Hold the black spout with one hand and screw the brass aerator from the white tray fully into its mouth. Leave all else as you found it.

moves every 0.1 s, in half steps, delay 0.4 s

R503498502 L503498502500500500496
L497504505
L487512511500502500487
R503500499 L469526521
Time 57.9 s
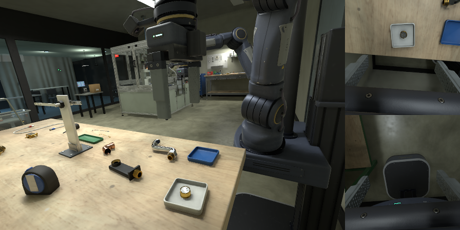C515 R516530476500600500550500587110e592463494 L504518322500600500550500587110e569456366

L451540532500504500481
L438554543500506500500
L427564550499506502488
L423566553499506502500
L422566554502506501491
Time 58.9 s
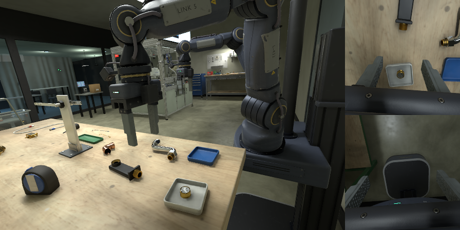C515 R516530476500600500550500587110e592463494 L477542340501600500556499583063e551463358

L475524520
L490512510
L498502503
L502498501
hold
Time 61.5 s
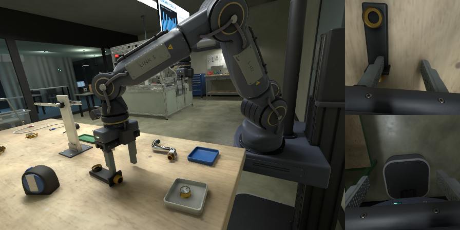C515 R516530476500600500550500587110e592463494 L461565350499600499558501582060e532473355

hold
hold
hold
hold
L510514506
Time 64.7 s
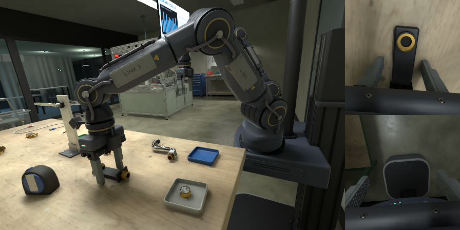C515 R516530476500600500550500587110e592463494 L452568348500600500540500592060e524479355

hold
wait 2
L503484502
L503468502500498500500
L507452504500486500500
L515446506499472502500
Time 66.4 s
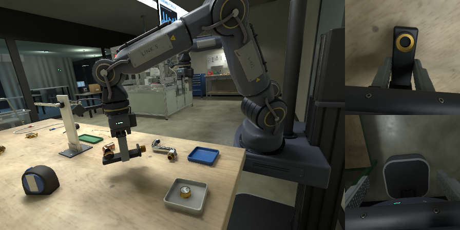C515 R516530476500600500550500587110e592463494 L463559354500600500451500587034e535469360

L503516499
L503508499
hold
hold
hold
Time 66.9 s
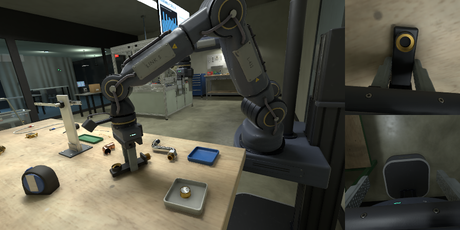C515 R516530476500600500550500587110e592463494 L465567355500600500441500581034e533470360

L502500501500498500522
hold
L502500501500500500500
hold
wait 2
R501500494501498503500
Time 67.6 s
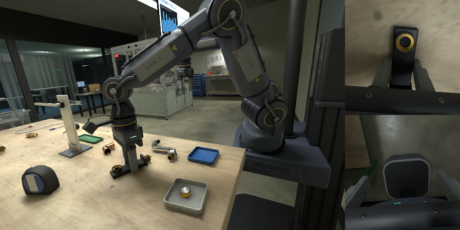C515 R516530476500600500550500587110e592463494 L465568354500600500440500580034e533470360

R495504481502494504500
R486510460504486509494 L504490500
R477516436506478513500 L504476500
R471520414508470518489 L505460499500492500500
R465524401507466520500 L510452494500480500500
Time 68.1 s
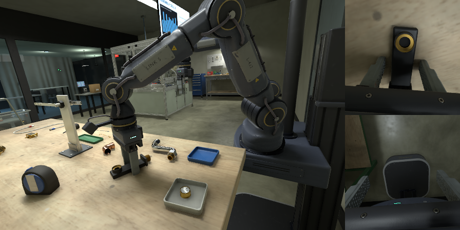C515 R516530475500600500549500587110e592463494 L465568354500600500441500581056e533471360

R461526392507464525484 L519452488500460500497
R460526389504464525500 L528462479499438502500
R461526387504464525495 L537476473500420500500
R461524392502464524500 L542488471500414500500
R460524386499462525494 L544492468500408500495
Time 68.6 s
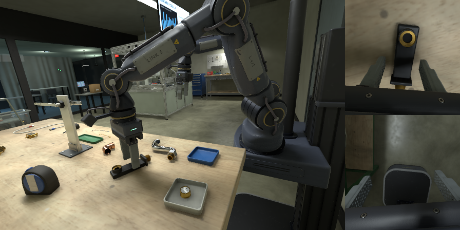C515 R508536455485599505527499596094e586464484 L466560353500600500433500574056e537467361

R460524389497464526500 L544494468500406500500
R463524388497464526495 L543494470500406500497
R463522388495464525500 L543494470500408500500
R461524385492464526495 L544494468500406500500
R461522387490464524500 L541494469500406500500
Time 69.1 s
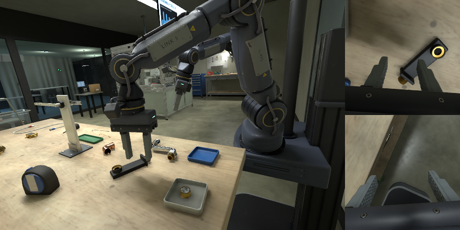C515 R497543425463593498494500600083e578469471 L475556346500600500400500508048e546463361

R465522389491464523496 L541494469500406500495
R466522390491468520500 L544494468500406500500
R468522400492474514500 L544498468500410500500
R471524407494478510500e457564459 L545502466500412500500
R474522420496484507500 L544512468500422500500
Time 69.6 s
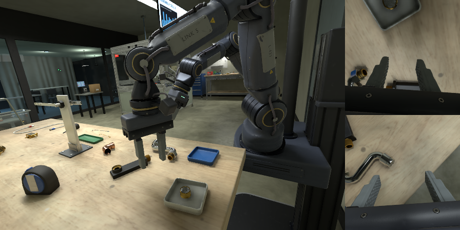C515 R488549398449584481465500594073e571475461 L485555338500600500423500437045e552461361

R478522430498488503500 L544520468500432500500
R484516444499490502500 L538522474500450500497
R489510463 L527518481500470500500
R495504481 L517512491500484500500
R500500493
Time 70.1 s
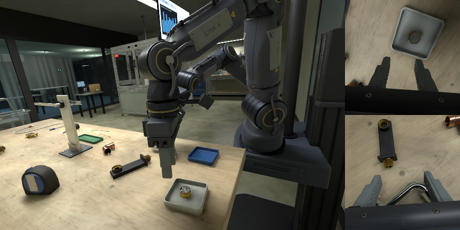C515 R479556372447577465445500583069e561490450 L496556329500600500492500400040e558459361

hold
R502498501500498500500
hold
L503498499
hold
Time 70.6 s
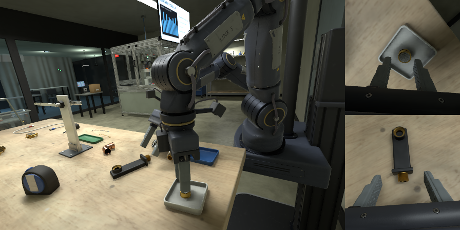C515 R476559363448576462441499581069e558498443 L502560325500600500519500402037e558459361

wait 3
R503496502
R505496503 L501498503
R505496503
hold
hold
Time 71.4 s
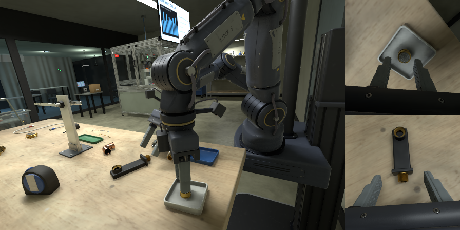C515 R476559363448577462440500580069e558499443 L502560325500600500519500402037e558459361

hold
R499502497 L504500500500496500500
R494506494 L507502500500492500500
R489514491497500501500 L509508496500490500500
R485518489 L509514496500490500500
R484522488 L505518499500492500500
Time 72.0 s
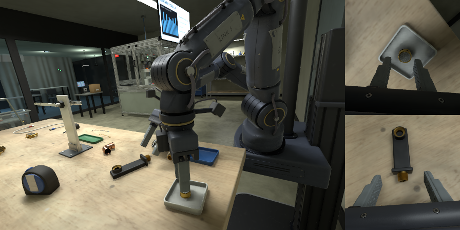C515 R476559363448577462440500580069e558499443 L502560325500600500520500402037e558459361

R486520488 L503518499
R491516492 L503512499
R496508495 L504508500
hold
hold
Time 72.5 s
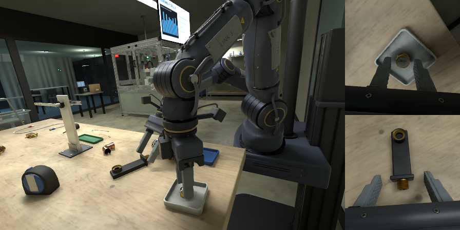C515 R473563361448576461440500580069e556504441 L503564324500600500526500404037e556460361

R502498501
R502498501500500500460 L502498501499500502476
R502498501500500500460
R503498502500500500460
hold
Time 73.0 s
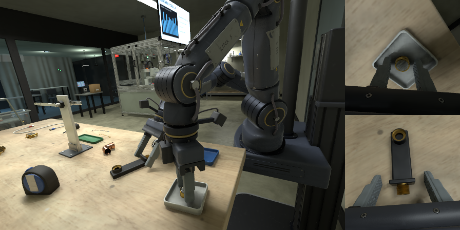C515 R471565360448576461440500580069e556508438 L503566324500600500526500404037e555460361

R502498501500500500463
hold
hold
hold
hold
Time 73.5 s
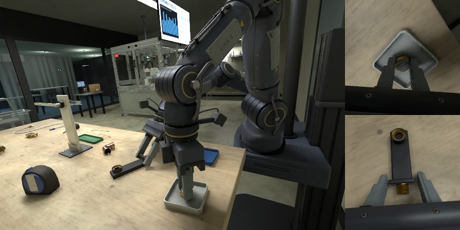C515 R471565360448576461440500580040e556508438 L503566324499600500526500404023e555460361

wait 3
L502484501
L499468502
L488452509500504500500
L471448518500508500500
L445454531500512500500
L424468539501516498500
L410480547501520498500
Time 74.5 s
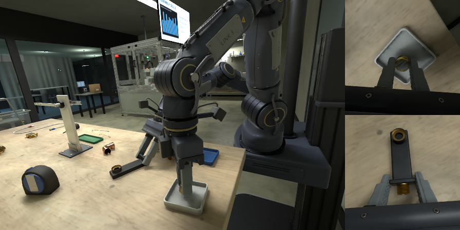C515 R471565360448576461440500580039e556509438 L502562324499600500526500404023e557460361

L400486553500524500500e434522499
L399490555499524502500
L400490553500524500500
L405490552500522500500
L418490542500518500500
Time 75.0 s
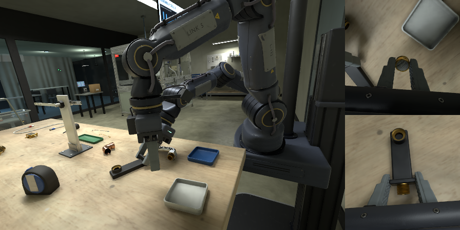C515 R471565360448576461440500580039e556509438 L481552335501600500510500400023e548462362

L440492532501514503500
L462494522501510503500
R504498500 L485496510
L496498502
hold
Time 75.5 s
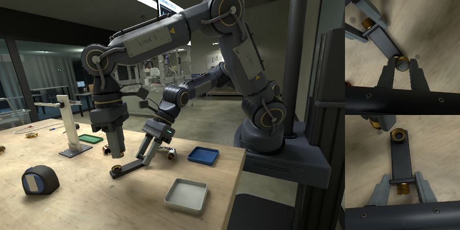C515 R471565360448576461440500580039e556508438 L459551346501600500493500400023e534469364

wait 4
L504496500
hold
hold
hold
L502504501
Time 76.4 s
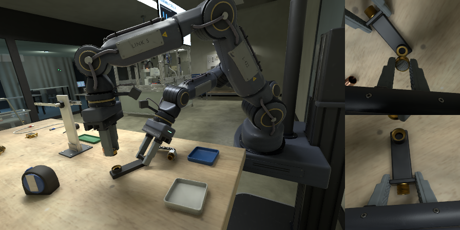C515 R471565359448576461440500580039e556508438 L456550348500600500490500400023e530471365

L503512502
L504526500
L504534500
L504534500
L505530503
L503520502
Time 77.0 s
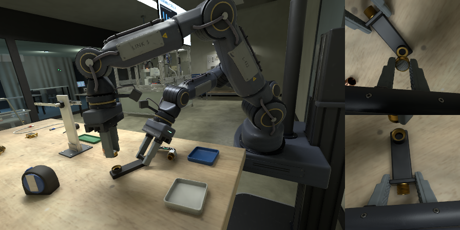C515 R471565359448576461440500580039e556508438 L456553348500600500490500400023e529471365

L502514501
L503506499
L502502501500504500500
L503500499500526500500
L503500499500552500500
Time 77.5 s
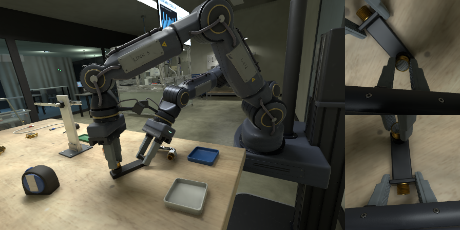C515 R471565359448576461440500580039e556508438 L456560348500600500490500400023e528472365

L503500499499578502500
L502500501499600502500
L502500501500612500500e501508478
L502500501500614500500
L502500501500612500500
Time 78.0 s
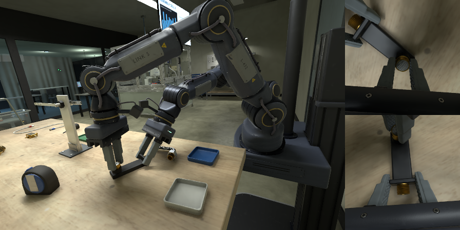C515 R471565359448576461440500580039e556508438 L456561348500600500458500409023e528473363

L502500501500614500500
L503500502500612500500
L503500502500612500500
L503500502500612500500
L503500502500610500500
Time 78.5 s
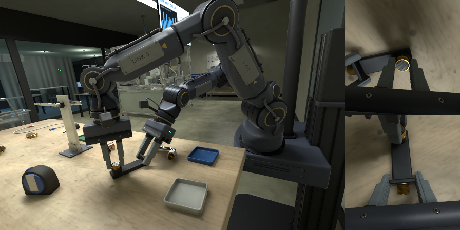C515 R471565359448576461440500580039e556508438 L456561348500600500401500487023e529474359

L504500500500610500500e500510479
L504500500500614500500
L504500500500612500500
L503500502500612500500
L502500501498610499500
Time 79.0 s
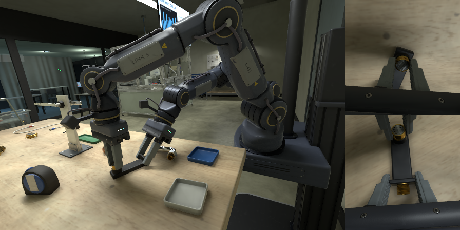C515 R471565359448576461440500580039e556508438 L456561348500600500436500577023e530475355

L503500499498614499500
L503500499500612500500
L503500499500610500500e501512478
L503498499500610500500
L503498499500610500500
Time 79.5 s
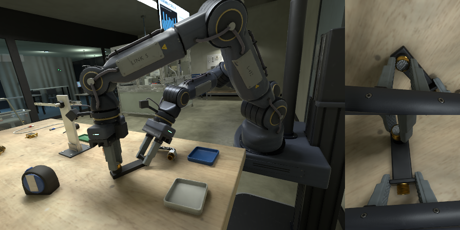C515 R471565359448576461440500580039e556508438 L456561348500600500532500595023e530476352

L503498499500614500500
L503498499499614502500
L503498499499612502500
L502498501500608500500
L502498501499610502500e499516478
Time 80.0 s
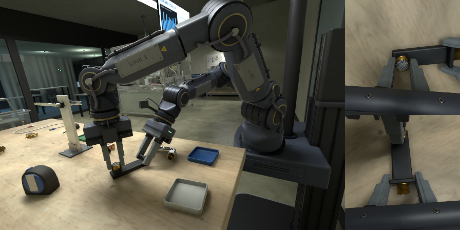C515 R471565359448576461440500580039e556508438 L456561348500600500594500534023e531478348

L502498501499608502500
L503498499500590500500
L503498499500570500500
L503498499499540502500
hold
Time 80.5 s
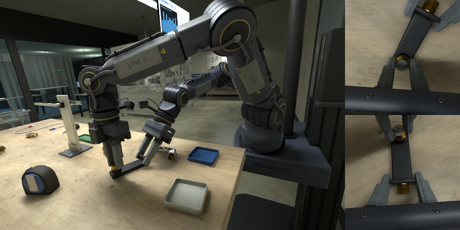C515 R471565359448576461440500580039e556508438 L456561348500600500573500431023e532481343

hold
L502498501
L502498501500500500511
hold
hold
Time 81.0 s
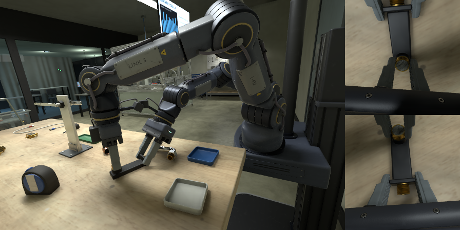C515 R471565359448576461440500580039e556508438 L456561348500600500546500411023e532482342

hold
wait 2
L502498501500496500500
L502498501500474500500
L503498502500448500500
L503496502500422500500
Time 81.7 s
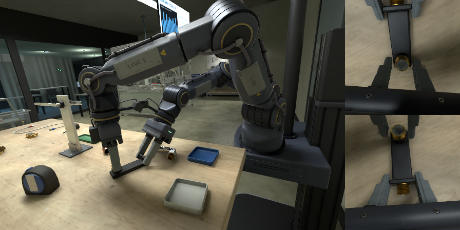C515 R471565359448576461440500580039e556508438 L456561348500600500546500411034e532482342

L503498499500402500500
L502498501499390502500
L502498501500390500500
L502496501500390500500e497496510
L503496499500390500500
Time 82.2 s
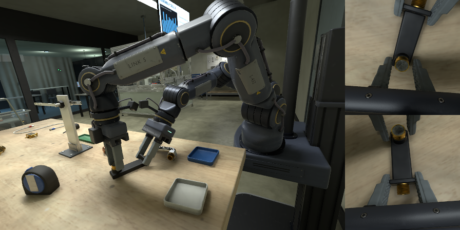C515 R471565359448576461440500580039e556508438 L456561348500600500585500447034e531480344

L504498500500388500500
L503498502500388500500
L502498501500390500500
L502498501500388500500
L502498501500390500500
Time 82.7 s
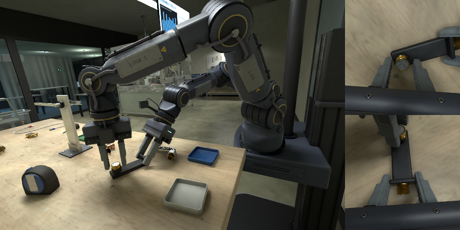C515 R471565359448576461440500580039e556508438 L456561348500600500594500535034e531478347

L503498502500388500500
L503496499498388499500e495498509
L503496499500388500500
L503498499500390500500
L503498502500390500500
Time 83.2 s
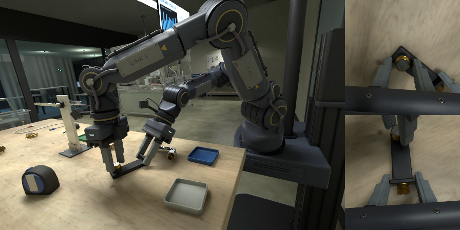C515 R471565359448576461440500580039e556508438 L456561348500600500511500599034e530476352

L502498501500390500500
L502498501500388500500
L502498501500388500500
L503498502499388502500
L504498500499388502500e497498510
